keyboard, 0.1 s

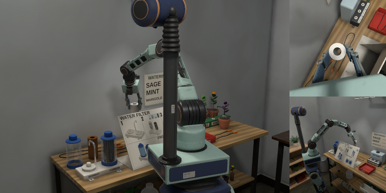R -68 517 1944, 11 90 43, 97 -1 -23, 55. Base. Camera 777, 0 23 97, 100 1 0

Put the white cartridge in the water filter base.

> a11 r16 s19 x5
